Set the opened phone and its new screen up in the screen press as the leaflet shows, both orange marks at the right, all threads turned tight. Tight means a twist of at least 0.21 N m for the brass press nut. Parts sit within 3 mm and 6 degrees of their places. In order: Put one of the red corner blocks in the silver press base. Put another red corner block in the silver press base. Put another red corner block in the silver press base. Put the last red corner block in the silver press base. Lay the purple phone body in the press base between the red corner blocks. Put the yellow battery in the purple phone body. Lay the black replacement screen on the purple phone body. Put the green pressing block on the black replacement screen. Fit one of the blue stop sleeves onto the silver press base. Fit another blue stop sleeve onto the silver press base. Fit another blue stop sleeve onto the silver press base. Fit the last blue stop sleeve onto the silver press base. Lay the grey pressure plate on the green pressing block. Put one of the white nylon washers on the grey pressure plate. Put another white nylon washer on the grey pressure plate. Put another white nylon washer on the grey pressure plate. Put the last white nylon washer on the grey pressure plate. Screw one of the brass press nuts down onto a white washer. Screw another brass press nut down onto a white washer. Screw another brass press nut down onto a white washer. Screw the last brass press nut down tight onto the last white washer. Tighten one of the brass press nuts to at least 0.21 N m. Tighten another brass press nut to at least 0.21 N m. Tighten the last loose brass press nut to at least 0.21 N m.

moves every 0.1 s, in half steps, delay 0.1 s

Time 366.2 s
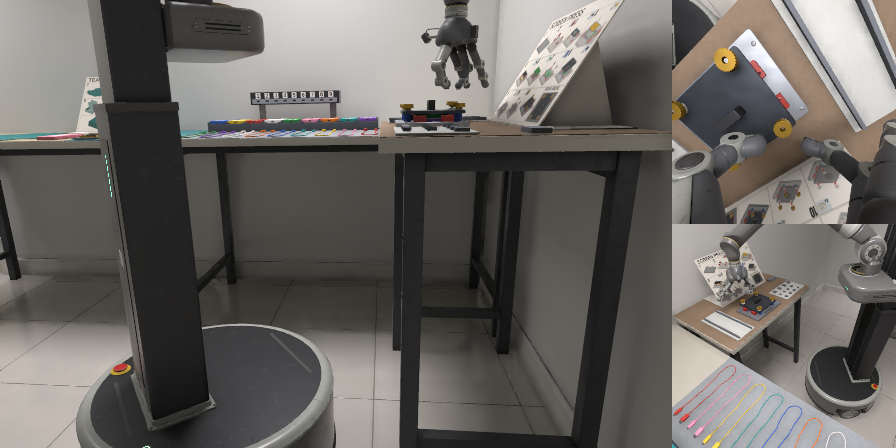C515 R577492577499600500571500570043t500466660i530624658m500532662r470623658e502373537

Rt500453511i500478514m500550510r500473516
Ri500481510r500480510
Rt500483499m500514498
Rt500490498i500493503m500504499
hold
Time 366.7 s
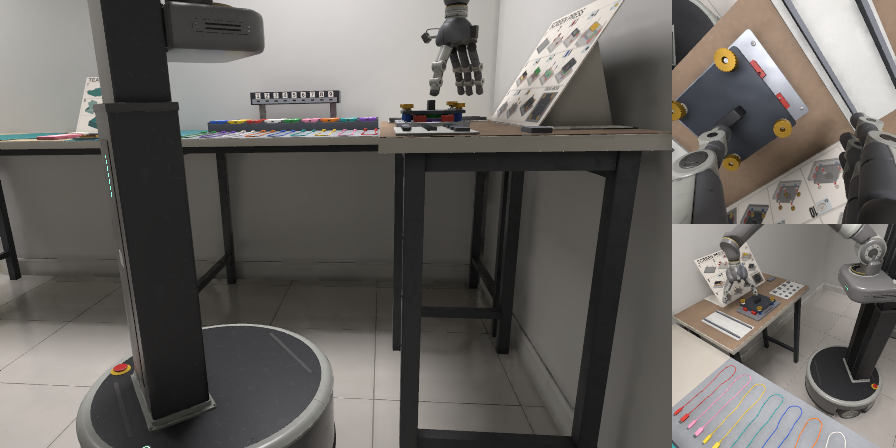C515 R577492577499600500571500570152t500413678i530593677m500589679r470592677e502373537

Rt500501498i500494500m500497499r500495500
R500500500500494500500t500511499i500487500m500488500r500487500
R500498500500486500500m500488500r500488500
R500498500500478500500t500510500i500489500m500489500r500488500
R500498498500468500500t500507500i500489500m500489500r500488500
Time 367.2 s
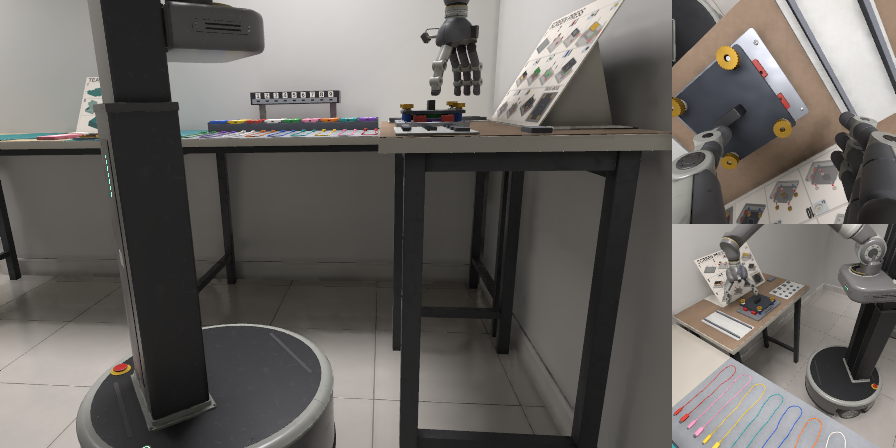C515 R577492577499600500567500574139t500418676i530580678m500580678r470579678e502373537

R500498498500458500500t500507500i500489500m500489500r500488500
R500498500500450500500t500506500i500489500m500489500r500488500
R500496500500446500500t500507499i500489500m500489500r500488500
R500496498500444500500t500507499i500489500m500489500r500488500
R500496500500442500500t500508499i500489500m500489500r500488500
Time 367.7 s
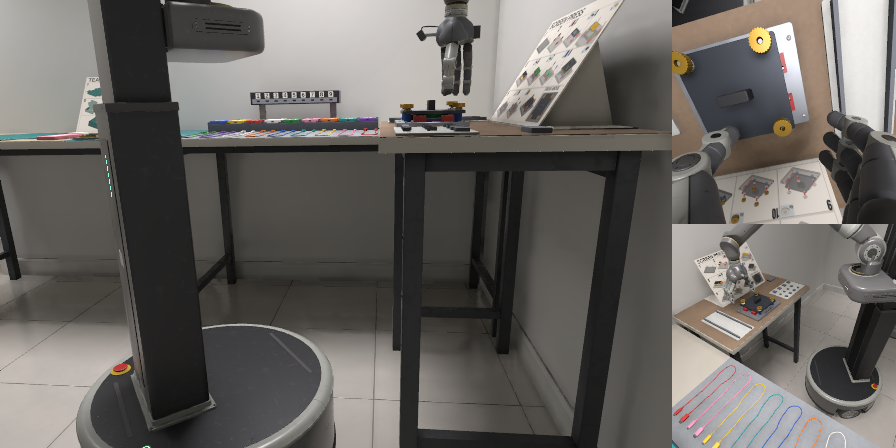C515 R577492577499600500531500595112t500428677i530563678m500563678r470561678e504373534

R498498500500442500500t500509500i500488500m500489500r500488500
R498498500500444500500t500510500i500488500m500489500r500488500
R500498500500444500500t500511500i500488500m500488500r500488500
R500496498500444500500t500511500i500488500m500488500r500488500
R500496500500444500500t500511500i500488500m500488500r500488500
